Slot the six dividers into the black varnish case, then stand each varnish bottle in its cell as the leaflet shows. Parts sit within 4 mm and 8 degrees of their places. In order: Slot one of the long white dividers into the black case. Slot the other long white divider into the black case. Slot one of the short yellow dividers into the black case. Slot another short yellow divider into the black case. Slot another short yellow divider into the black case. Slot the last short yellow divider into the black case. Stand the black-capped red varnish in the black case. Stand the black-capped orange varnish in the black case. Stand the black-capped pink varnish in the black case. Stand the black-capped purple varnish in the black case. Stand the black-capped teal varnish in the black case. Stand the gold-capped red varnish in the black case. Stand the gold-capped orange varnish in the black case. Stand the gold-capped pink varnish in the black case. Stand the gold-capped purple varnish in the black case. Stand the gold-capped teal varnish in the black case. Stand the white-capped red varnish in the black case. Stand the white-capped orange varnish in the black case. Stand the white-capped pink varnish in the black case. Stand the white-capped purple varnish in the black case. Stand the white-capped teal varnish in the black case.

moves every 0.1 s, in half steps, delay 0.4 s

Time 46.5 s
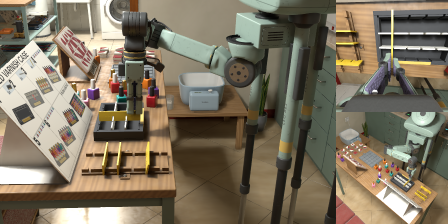C524 R473620534497599489494511599003e481586627

R500508500500500502500
R502508500
R502506502500500500500
hold
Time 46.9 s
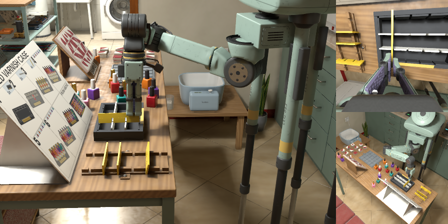C524 R472622534498598483494517598003e481590630

R500502504500500498500
R500502504
R500502502504502498500
R500502500512502497500
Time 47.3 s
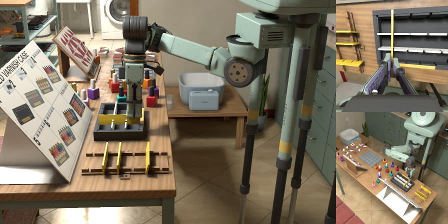C524 R473623534497598483494517598003e481591630

R502504494524500501500
R501506490530500502500
R502506492520500501500
hold
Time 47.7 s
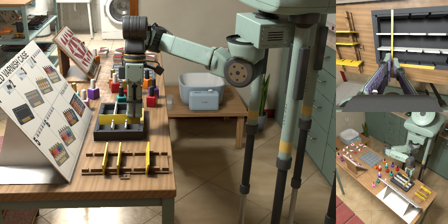C524 R473623535498599483495517598003e481591631

hold
hold
R500504500
R500510500
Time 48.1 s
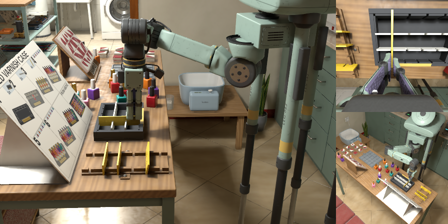C524 R473624533497600500495500600003e480584621

R500518500
R500520500
R500514500
R500506500500500500510
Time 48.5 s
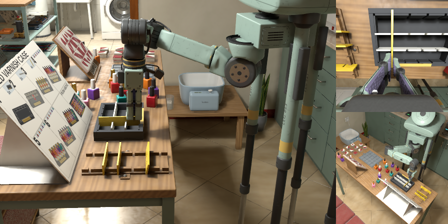C524 R473624533497600499495500600003e480584621

R500502500
hold
hold
R500498498
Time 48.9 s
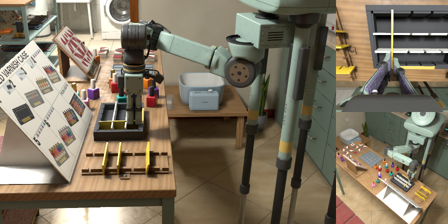C524 R473628533497600499495500600003e479586622

R500480498
R500458496500502500500
R501440490500508500500
R505438482500516500500
